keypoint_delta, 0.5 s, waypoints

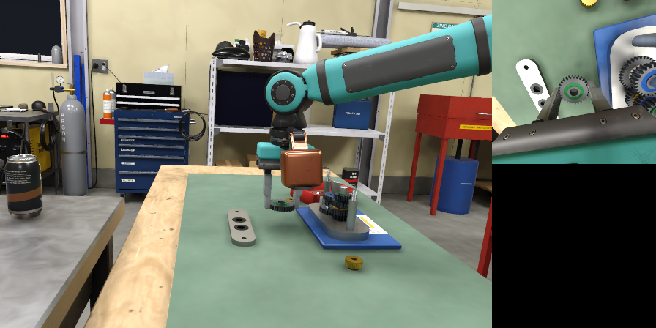R 86 236 750, 0 100 0, 99 0 11, 50. Camera 1098, 1 21 98, 100 -5 0

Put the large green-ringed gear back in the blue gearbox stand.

R566409509510501502491501500
